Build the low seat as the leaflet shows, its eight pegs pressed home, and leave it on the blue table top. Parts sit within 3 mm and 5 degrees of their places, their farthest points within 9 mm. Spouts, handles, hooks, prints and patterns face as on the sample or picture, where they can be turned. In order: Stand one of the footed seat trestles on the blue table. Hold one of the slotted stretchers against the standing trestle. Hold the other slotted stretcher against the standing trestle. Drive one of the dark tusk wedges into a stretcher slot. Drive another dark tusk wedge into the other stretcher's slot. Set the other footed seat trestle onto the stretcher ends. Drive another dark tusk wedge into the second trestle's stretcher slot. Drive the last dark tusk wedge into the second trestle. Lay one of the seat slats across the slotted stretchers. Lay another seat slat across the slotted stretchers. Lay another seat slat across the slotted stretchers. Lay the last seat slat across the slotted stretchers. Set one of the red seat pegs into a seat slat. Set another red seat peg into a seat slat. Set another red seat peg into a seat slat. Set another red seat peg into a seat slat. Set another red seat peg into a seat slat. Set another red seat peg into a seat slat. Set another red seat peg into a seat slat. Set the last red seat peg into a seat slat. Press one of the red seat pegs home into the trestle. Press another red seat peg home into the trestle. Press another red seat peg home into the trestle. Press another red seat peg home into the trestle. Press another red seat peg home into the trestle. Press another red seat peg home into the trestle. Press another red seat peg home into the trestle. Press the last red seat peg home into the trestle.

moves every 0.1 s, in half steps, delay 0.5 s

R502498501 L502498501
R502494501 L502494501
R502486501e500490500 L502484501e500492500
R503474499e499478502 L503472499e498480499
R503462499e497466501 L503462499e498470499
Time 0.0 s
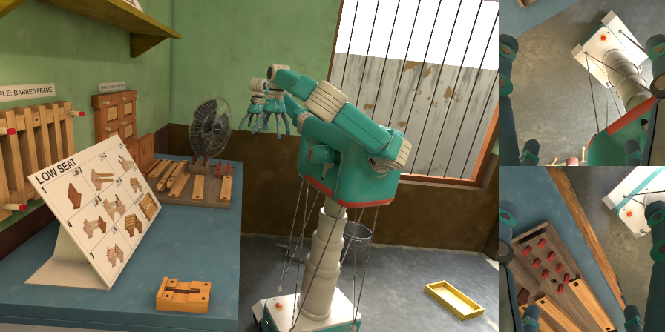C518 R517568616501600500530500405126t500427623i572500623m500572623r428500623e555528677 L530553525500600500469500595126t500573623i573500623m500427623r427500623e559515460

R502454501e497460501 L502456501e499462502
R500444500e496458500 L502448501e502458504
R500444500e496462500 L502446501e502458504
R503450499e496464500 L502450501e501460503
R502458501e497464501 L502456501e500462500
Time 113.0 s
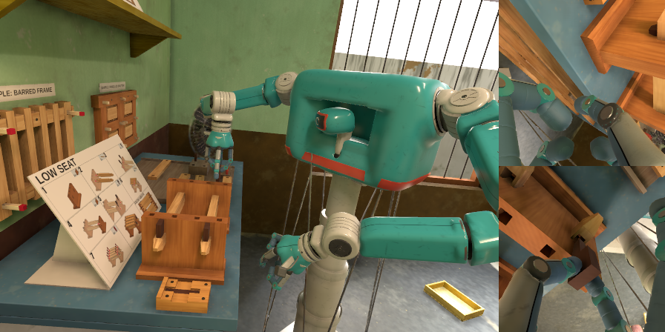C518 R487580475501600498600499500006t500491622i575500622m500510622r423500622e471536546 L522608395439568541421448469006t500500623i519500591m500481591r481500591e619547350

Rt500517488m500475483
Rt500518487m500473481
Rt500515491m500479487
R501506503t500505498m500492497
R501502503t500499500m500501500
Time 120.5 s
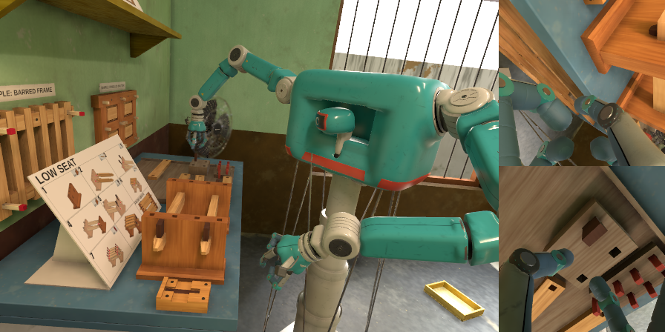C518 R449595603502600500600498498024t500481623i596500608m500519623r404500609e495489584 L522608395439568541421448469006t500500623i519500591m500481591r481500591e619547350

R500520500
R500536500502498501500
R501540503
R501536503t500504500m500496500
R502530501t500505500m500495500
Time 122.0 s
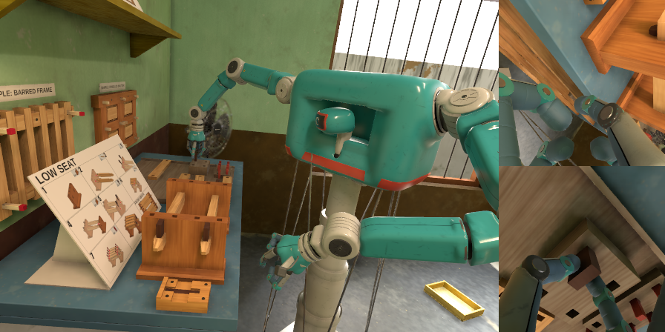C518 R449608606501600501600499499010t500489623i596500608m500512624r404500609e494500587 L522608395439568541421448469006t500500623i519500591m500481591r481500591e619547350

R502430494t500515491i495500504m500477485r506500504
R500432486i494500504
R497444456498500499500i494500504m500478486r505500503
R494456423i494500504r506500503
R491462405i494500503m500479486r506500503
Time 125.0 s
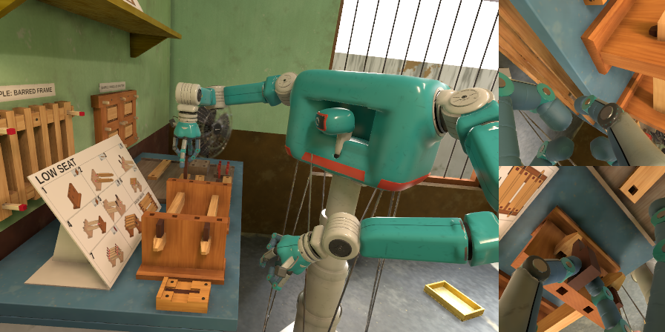C518 R459577483501600499600499501006t500490622i575500622m500510623r425500622e472530555 L522608395439568541421448469006t500500623i519500591m500481591r481500591e619547350

hold
hold
R498506499499502497500
R498514496
R499518497t500512493m500483490
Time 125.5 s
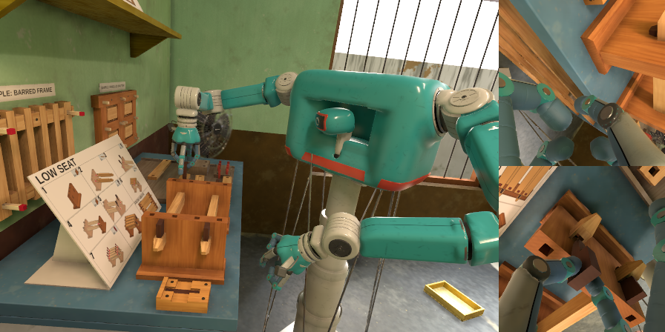C518 R459579475500600499600500501006t500490622i575500622m500510623r425500622e470533547 L522608395439568541421448469006t500500623i519500591m500481591r481500591e619547350

R501516498t500511493
R503516499m500484490
R502518501
R502518501m500483490
Rt500514492m500479487
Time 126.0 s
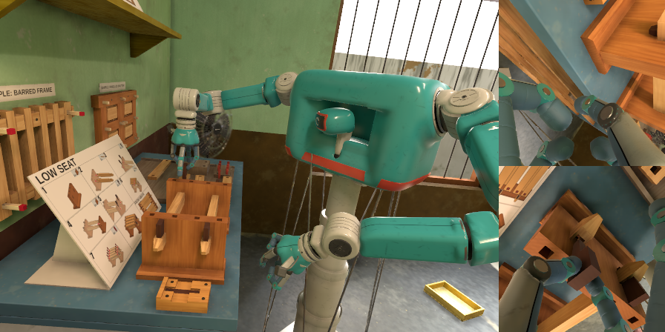C518 R459581475501600499600499500006t500491623i575500622m500510623r425500622e470534547 L522608395439568541421448469006t500500623i519500591m500481591r481500591e619547350

Rt500516490m500475484
Rt500517489m500474482
R501512503t500513492m500480488
R501506503t500505498m500493497
R501502503t500499500m500501500
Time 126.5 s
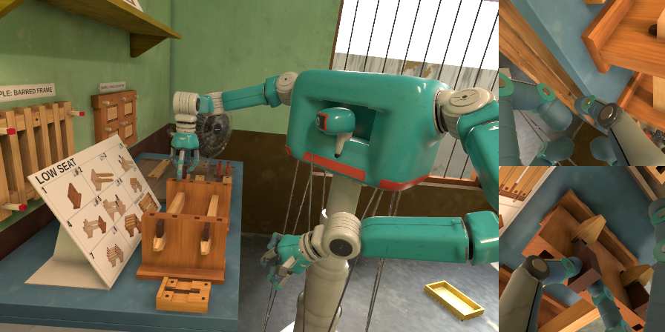C518 R459583474500600498600500500005t500491622i575500622m500510622r425500622e471535547 L522608395439568541421447469006t500500623i519500591m500481591r481500591e619547350

R501500503t500498500m500502500
R501498503t500498500m500502500
R501490503
R502482501t500499500
R504472498
R502466497t500502501i521500486m500498501r479500486
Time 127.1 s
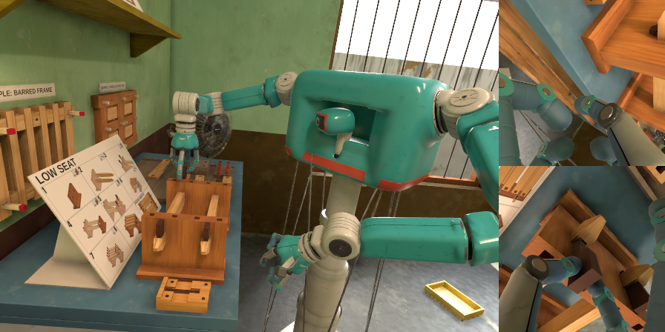C518 R459583474501600499600499500008t500490622i575500622m500512622r425500622e471535547 L522608395439568541421448469006t500500623i519500591m500481591r481500591e619547350

Rm500497501
Rt500503501i518500488r482500488
Rt500504500m500495500
R502500501t500505500m500495500
R503504499t500505500m500495500
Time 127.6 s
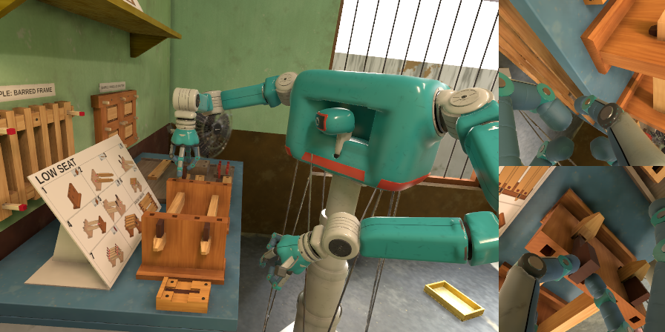C518 R459579474501600499600499500011t500488622i575500622m500513622r424500622e470534546 L522608395439568541421448469006t500500623i519500591m500481591r481500591e619547350

R502510501t500504500m500494500
R502518501t500504497i499500501m500492495
R502530501t500514490i496500503m500478484r503500502
R502542501t500523482i495500504m500468472r505500505
R501550503t500525480i495500504m500467469r505500504
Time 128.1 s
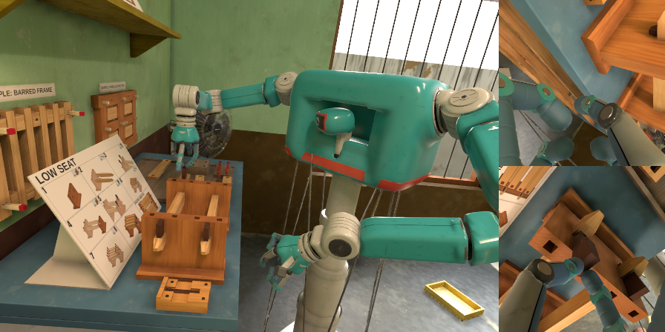C518 R459578474501600499600499500001t500494623i596500608m500508624r403500608e470533546 L522608395439568541421448469006t500500623i519500591m500481591r481500591e619547350

R503554502i495500504r505500504
R504556500i495500504r505500504
R502556501i494500504r505500504
R502554501t500524481i494500504r506500504
R502546501i494500504r506500504
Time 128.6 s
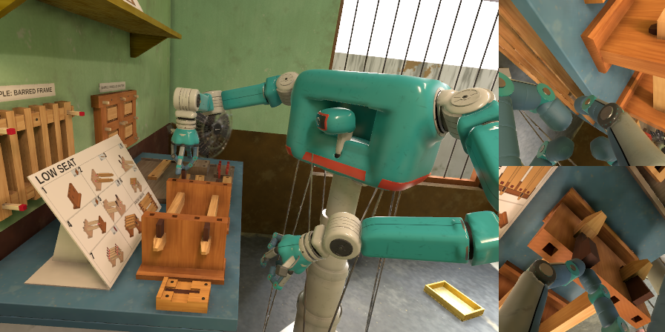C518 R459581474500600498600500500000t500494623i593500611m500506623r407500611e470534546 L522608395439568541421447469006t500500623i519500591m500481591r481500591e619547350

Ri494500503
R496500500500500500500i494500503r504500503
hold
Ri495500502r502500501
R502502501i496500502r498500499
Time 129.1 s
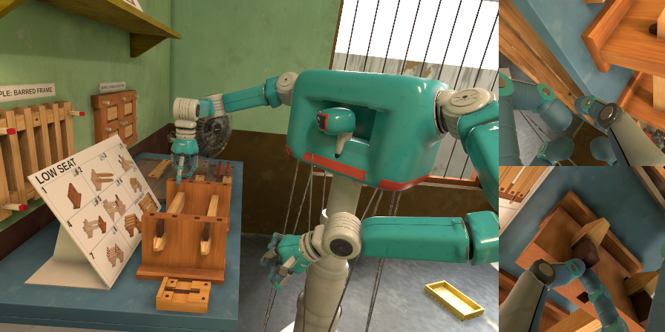C518 R459588474500600498600500500000t500494623i585500617m500506622r414500617e471537546 L522608396439568541421447469006t500500623i519500591m500481591r481500591e619547350

hold
R500500500m500467470
R503492502501500498500t500518486i504500498m500474478r494500496
R506482502t500504495i512500494m500491492r494500496
R506470502501500498500t500492500i516500491m500507500r490500492
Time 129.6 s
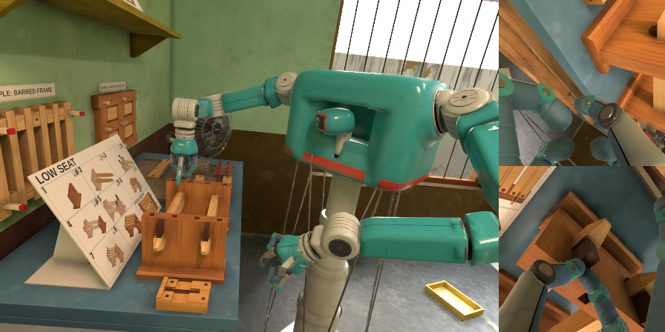C518 R458588473500600498600500500000t500494623i578500621m500506622r419500620e471537546 L522608395439568541421448469006t500500623i519500591m500481591r481500591e619547350

R503462502t500489502i513500491m500511502r492500494
R501474503i508500494m500511503
Rr495500496
Ri504500497
R502498501i503500497r497500497
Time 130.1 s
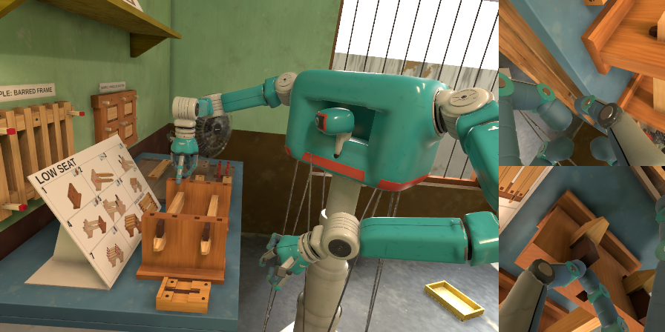C518 R459586473501600498600499500000t500495621i583500618m500504620r413500616e471536546 L521608395439568541421448469006t500500623i519500591m500481591r481500591e619547350

Ri503500497
Ri503500497r498500498
R502498501
R503498502r498500498
hold
Rr498500498
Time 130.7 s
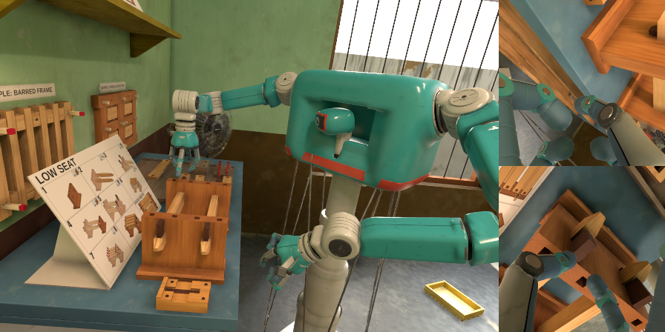C518 R459582474501600499600499500017t500484624i593500611m500515623r406500611e470534546 L522608395439568541421448469006t500500623i519500591m500481591r481500591e619547350

Rr498500498
hold
R497492512t500497500m500504500r498500498
R487482532r496500496
R474482557m500503500
R460496579
R451508592
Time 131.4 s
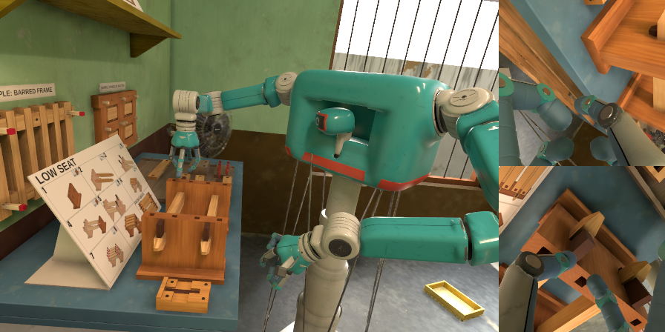C518 R459582474501600499600499500018t500484624i593500611m500515623r408500612e470534546 L522608395439568541421448469006t500500623i519500591m500481591r481500591e619547350

R449512593
R449514593502500501500
R450520591
R450526591
R450530591
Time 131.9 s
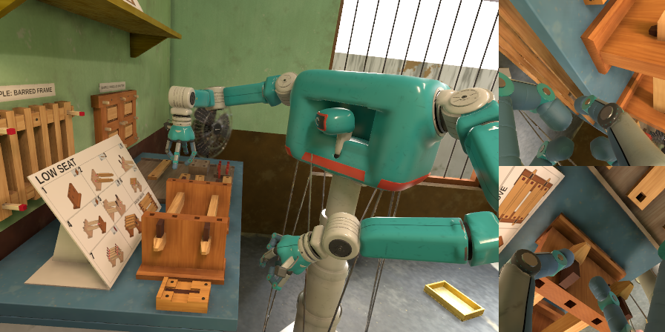C518 R452580488502600499600498500024t500481624i593500611m500519623r408500612e473529556 L522608395439568541421448469006t500500623i519500591m500481591r481500591e619547350

R453530586
R458530575
R462530568
R462532568502502501500
R461534570
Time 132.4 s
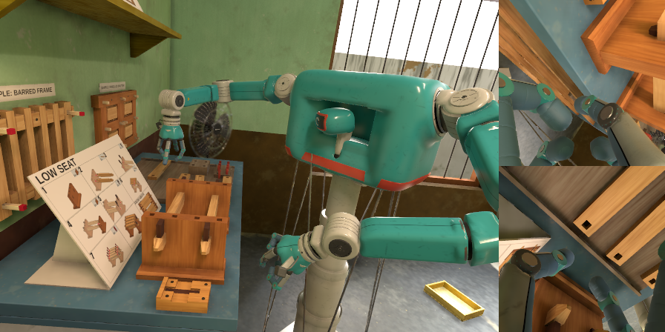C518 R438587513502600500600498500024t500481624i593500611m500519623r408500612e479522571 L522608395439568541421448469006t500500623i519500591m500481591r481500591e619547350

R461536573502500501500
R459538576
R456540577
R460540572
R466534561502500501500
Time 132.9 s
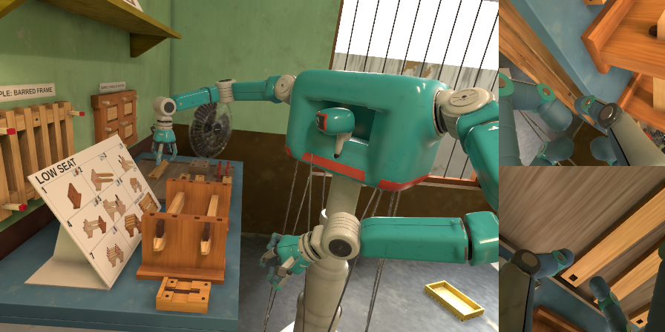C518 R427596533502600500600498499024t500481624i593500611m500519623r408500612e482522575 L522608395439568541421448469006t500500623i519500591m500481591r481500591e619547350

R477524544
R489510521
hold
hold
hold
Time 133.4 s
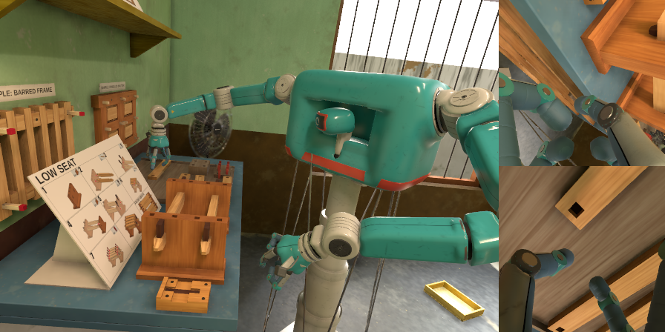C518 R416607553502600501600498500024t500481624i593500611m500519623r408500612e482529572 L522608395439568541421448469006t500500623i519500591m500481591r481500591e619547350

hold
R500496500
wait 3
R500522500
R500544500499500502500
R502546501
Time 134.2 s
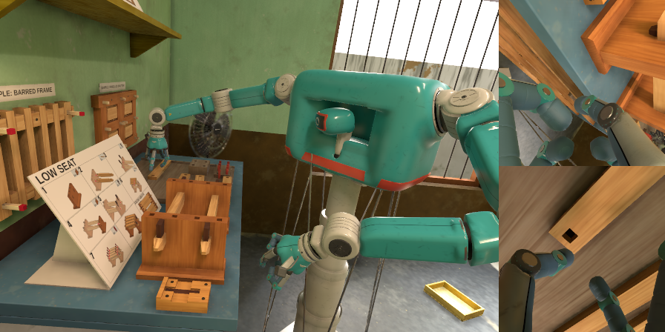C518 R413610557501600502600499500024t500481624i593500611m500519623r408500612e480532569 L522608395439568541421448469006t500500623i519500591m500481591r481500591e619547350

R501532503
R502524501
R503518499
R504510493
R508504484
R513500475
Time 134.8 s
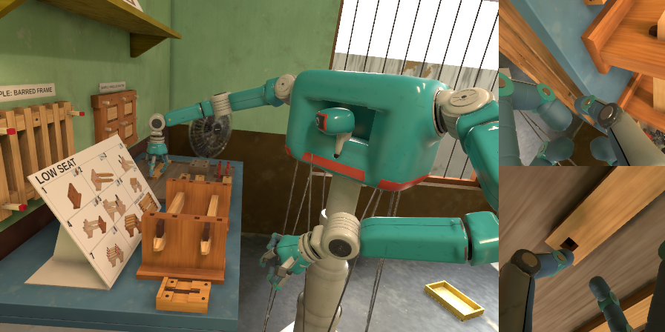C518 R413617557501600501600499500024t500481624i593500611m500519623r408500612e480536566 L521608395439568541421448469006t500500623i519500591m500481591r481500591e619547350

R517498466
R519498458
R523496453t500499499
R525496449
R523498448
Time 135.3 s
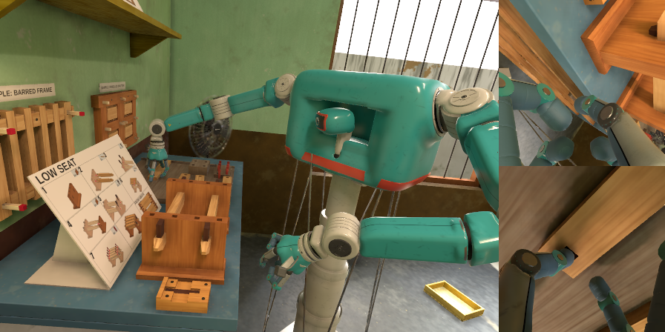C518 R414622555501600501600499500024t500481623i593500611m500519623r408500612e480539564 L522608395439568541421448469006t500500623i519500591m500481591r481500591e619547350

R522498450
R523498448e502510497
R524498451t500501501
R524498451
R519494458
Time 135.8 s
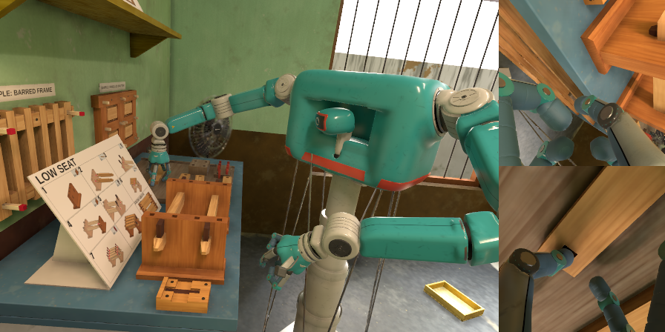C518 R419622544500600501600500500024t500481623i593500611m500519623r408500612e481538567 L522608395439568541421448469006t500500623i519500591m500481591r481500591e619547350

R516490467
R507482488
R497472512500496500500t500496500m500504500
R483464541500490500500t500488500m500512500
R475460567500484500500t500486500m500514500
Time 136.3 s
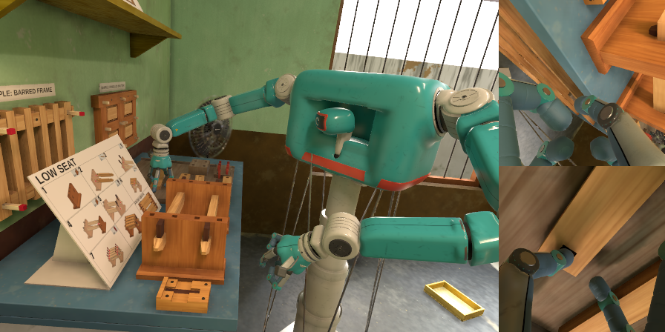C518 R425622530500600501600500500024t500481623i593500611m500519623r408500612e481539566 L522608395439568541421448469006t500500623i519500591m500481591r481500591e619547350

R468456581500480500500
R468456584500480500500
R471460572500482500500
R479468555500486500500
R490480531
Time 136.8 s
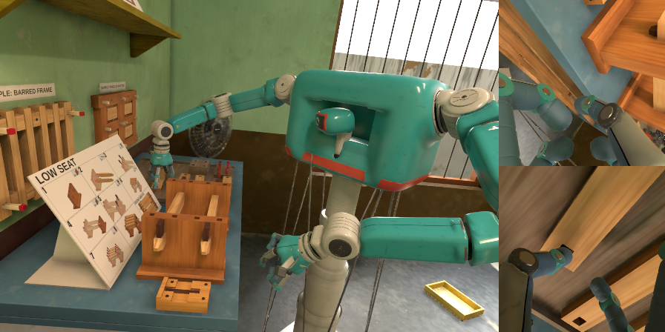C518 R425616529500600501600500503031t500477624i593500611m500522623r408500612e481536568 L522608395439568541421448469006t500500623i519500591m500481591r481500591e619547350

hold
hold
R500498500
R501502503
R499528513500502500500
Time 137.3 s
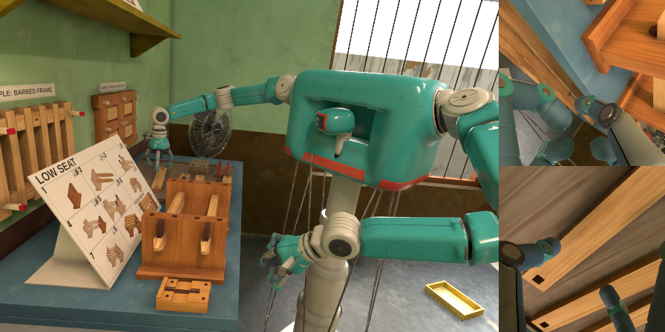C518 R418606549501600501598499520052t500467624i593500611m500533623r408500612e482529572 L522608395439568541421448469006t500500623i519500591m500481591r481500591e619547350

R498552525500506500500
R499558523500506500500
R499552516500504500500t500505500m500496500
R500544507t500506500m500495500
R501536503t500506500
R502522501t500506500m500495500
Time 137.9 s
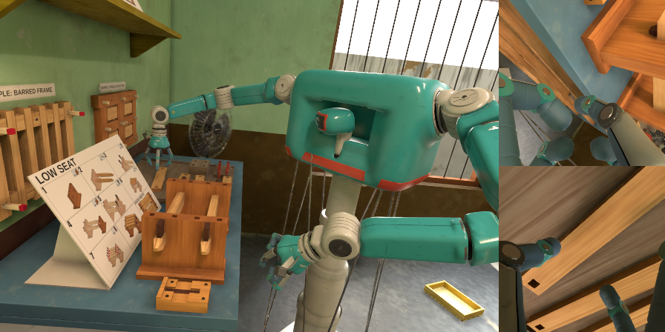C518 R417608552501600501598499520053t500467624i593500611m500533623r408500612e482530572 L522608395439568541421448469006t500500623i519500591m500481591r481500591e619547350

Rm500495500
Rm500495500
Rt500505498i502500498m500494498
Rt500510496i499500500m500488495r499500499
Rt500511495i497500503m500486494r502500502
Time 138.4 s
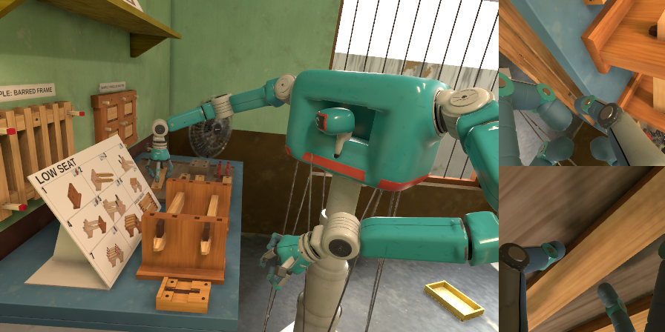C518 R417622555501600501599499517044t500472624i593500611m500529623r408500612e481538567 L522608395439568541421448469006t500500623i519500591m500481591r481500591e619547350

R500492500t500509496i495500504m500488495r504500503
R500464500t500510496i496500503m500487495r504500503
R497432501t500511496i495500504m500486495r505500503
R494406501m500485494r505500504
R494392501
R497388498i496500503r506500504
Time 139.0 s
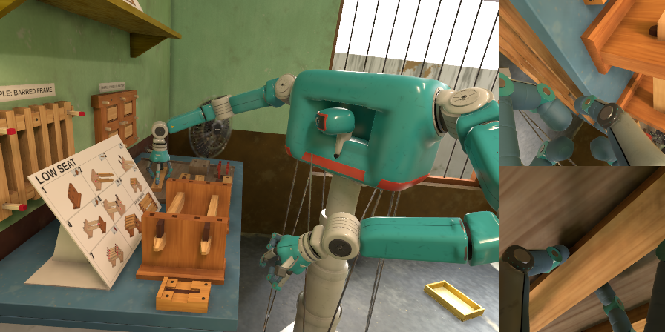C518 R417623555501600501599499517036t500476623i591500613m500526623r409500613e481539567 L521608395439568541421448469006t500500623i519500591m500481591r481500591e619547350

R500392493t500510496i496500503m500486495r505500503
R512410477500502500500
R527430458t500509496m500487495r506500504
R545454436500502500500
R556470422498504499500t500508497m500488496e507480511
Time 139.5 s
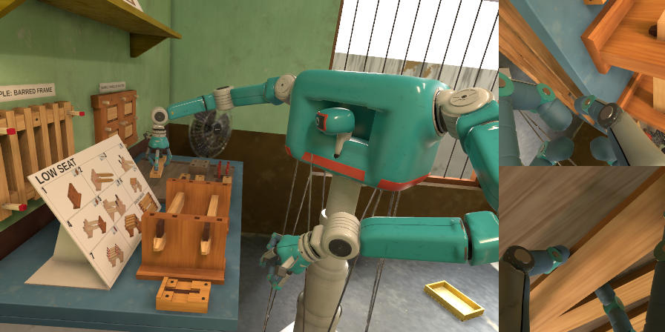C518 R415605555501600501599499517036t500476623i589500615m500526623r411500615e482528573 L522608395439568541421448469006t500500623i519500591m500481591r481500591e619547350

R561478415e503490507
R564478410500502500500e497494498
R563476412500504500500e492500490
R565482411m500489496
R564484410498504499500t500507497m500490496
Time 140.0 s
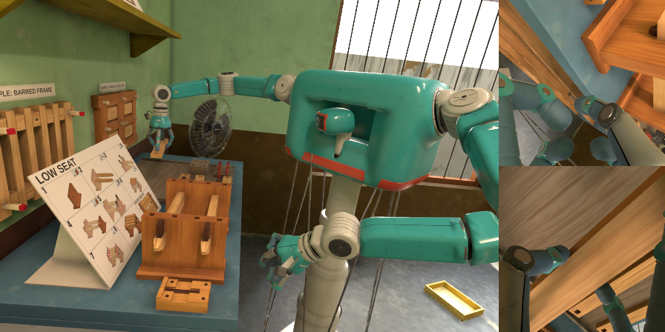C518 R420584546500600501599500515036t500476623i589500615m500526623r412500615e483514577 L522608395439568541421448469006t500500623i519500591m500481591r481500591e619547350

R564484410
R564486410500502500500i497500502r504500503
R564488410500504500500
R563490412r503500502
R562492414498502499500r502500501
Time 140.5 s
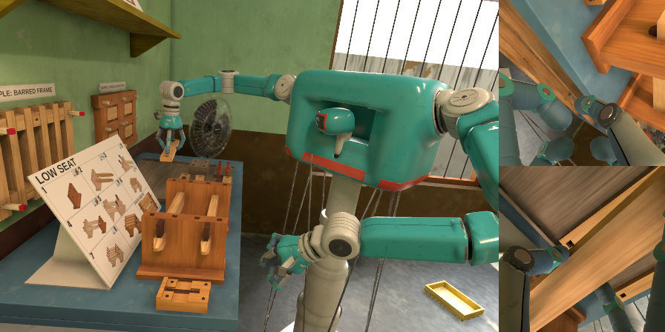C518 R437579522500600501599500512036t500476623i589500615m500526623r412500616e483513577 L522608395439568541421448469006t500500623i519500591m500481591r481500591e619547350

R560494420498504499500
R556496422
R556496422500502500500
R556496422500504500500e480524419
R558498419e481510414
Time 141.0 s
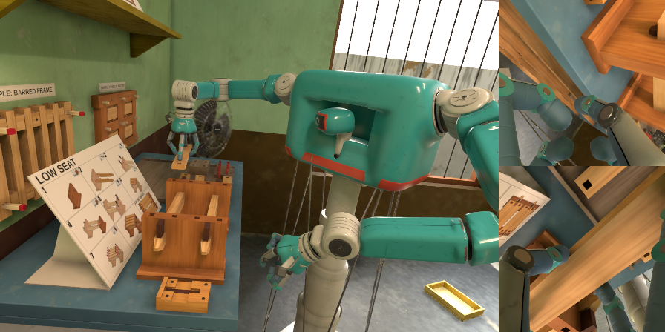C518 R454576497500600501600500509036t500476623i588500616m500526623r413500616e476522566 L522608395439568541421448469006t500500623i519500591m500481591r481500591e619547350

R561498415498504499500e483500411
R562500416e488498407
R563500415500502500500e495508402
R564502413500504500500e501504401
R562502414e506494400
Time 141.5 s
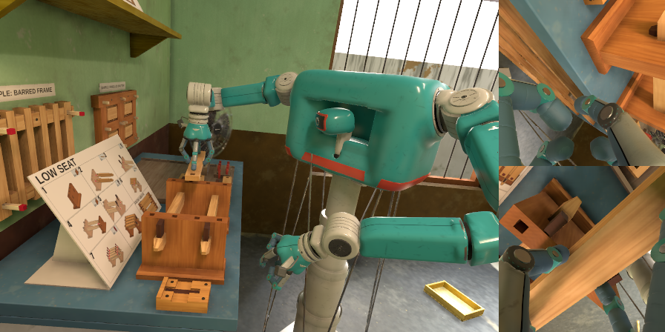C518 R469575474500600501600500506036t500476623i587500616m500526623r414500617e469531546 L521608395439568541421448469006t500500623i519500591m500481591r481500591e619547350

R553500427498502499500e511496415
R541500446498502499500
R523500472
R508498491
R502496501
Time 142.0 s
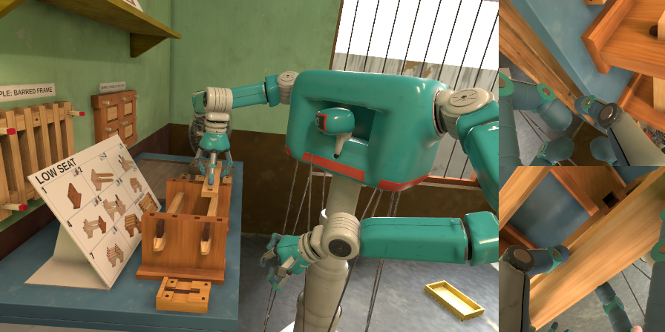C518 R486576451500600501600500503036t500476623i587500616m500526623r414500617e467531520 L522608395439568541421448469006t500500623i519500591m500481591r481500591e619547350

hold
L502498501
hold
hold
hold
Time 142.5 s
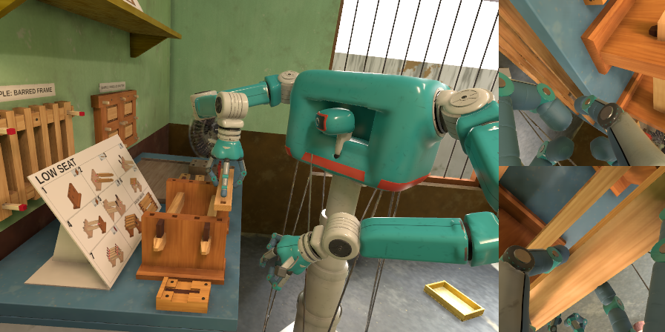C518 R495577438500600500600500502036t500476623i587500616m500526623r414500617e469531506 L521608395439568541421448469006t500500623i519500591m500481591r481500591e619547350

hold
R502514504501502503500
R501530506
R502532504499500502500
R502524501
R502518501
R503514502t500505498i501500499m500492497
Rt500502499i499500500m500497499
Rt500499500i500500501m500501500
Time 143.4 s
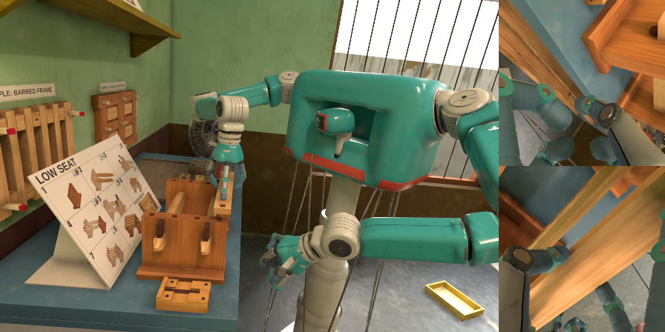C518 R495580439499600500600501501036t500476623i587500616m500526623r414500617e469533507 L522608395439568541421448469006t500500623i519500591m500481591r481500591e619547350

Rt500498500m500502500
Rt500497500m500503500
Ri498500502
Ri499500501
R501498503m500500499
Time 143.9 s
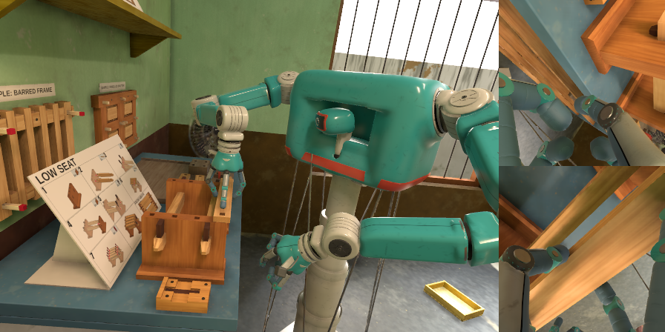C518 R495585439498600500600502502037t500476623i587500616m500527623r414500617e470536507 L522608395439568541421448469006t500500623i519500591m500481591r481500591e619547350

R501486503m500499500
R501470503i498500502r499500499
R495452511t500499500i501500500r496500497
R487440528t500495500i505500496m500503500r495500497
R472446556t500495500i507500494m500504500r491500494
R459460580r493500495
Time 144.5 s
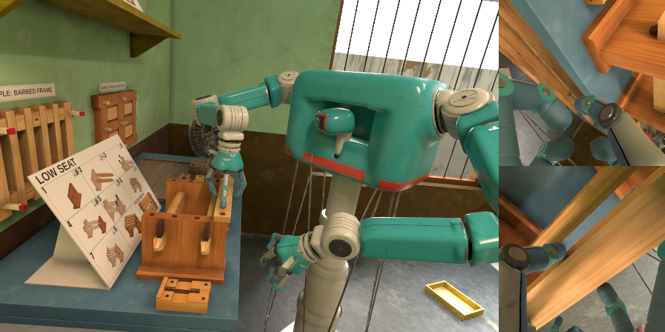C518 R495585439498600499600502502044t500472623i589500615m500530623r415500617e470536507 L522608395439568541421448469006t500500623i519500591m500481591r481500591e619547350

R453470593i505500496r491500492
R451472597
R449476596i502500498
R448484597i501500499
R450496598501502498500r495500496
